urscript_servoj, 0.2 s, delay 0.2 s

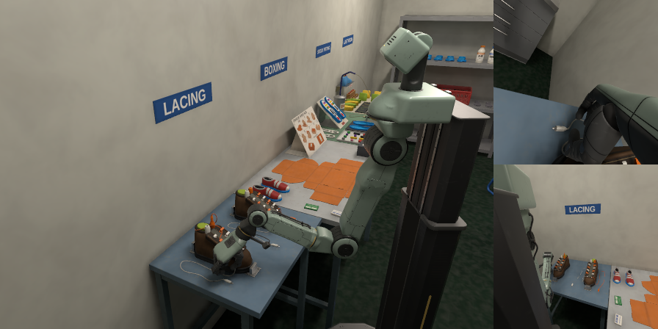R joints 2 8 108 10 -79 -33, 615 25 55, 8 -18 -98, 87 49 -2, 11, tips 22 35 129, 23 78 131, 8 52 89, -13 48 79. Torso joints 654. Base. Camera 508 1066 1002, 2 -90 -43, -100 -2 -1
servoj([0.0266, 0.1413, 1.8804, 0.1722, -1.3875, -0.5797])
rq_move(230)
set_thumb([0.022, 0.035, 0.129])
set_index([0.023, 0.078, 0.131])
set_middle([0.008, 0.052, 0.089])
set_ring([-0.013, 0.048, 0.079])
set_torso([0.654])
set_base([0.000, 0.000, 0.0000])

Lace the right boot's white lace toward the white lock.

servoj([0.0690, 0.1441, 1.8352, 0.2575, -1.3758, -0.5975])
rq_move(231)
set_ring([-0.013, 0.049, 0.079])
set_base([0.000, 0.000, -0.0002])
